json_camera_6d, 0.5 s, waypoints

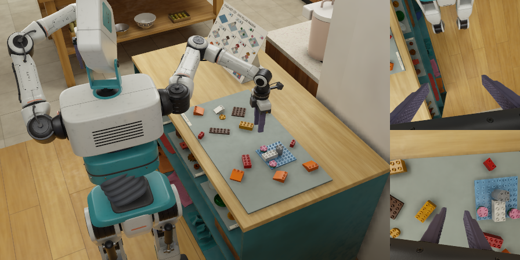R 285 -19 1929, 3 75 66, 21 64 -74, 42. L -410 -288 1834, 3 75 67, -95 23 -22, 128. Base. Camera 2165, -3 -75 -67
{"right": {"position": [0.285, -0.019, 1.929], "rotation": [0.977, -0.165, 0.137, 0.212, 0.643, -0.735], "gripper": 0.042}, "left": {"position": [-0.410, -0.288, 1.834], "rotation": [0.316, 0.625, -0.714, -0.948, 0.232, -0.217], "gripper": 0.128}, "base": [0.000, 0.000, 0.000]}

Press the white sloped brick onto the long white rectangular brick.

{"right": {"position": [0.168, -0.102, 2.055], "rotation": [0.914, -0.288, 0.285, 0.404, 0.601, -0.690], "gripper": 0.042}, "left": {"position": [-0.411, -0.288, 1.834], "rotation": [0.316, 0.625, -0.714, -0.948, 0.232, -0.216], "gripper": 0.128}, "base": [0.000, 0.000, 0.000]}
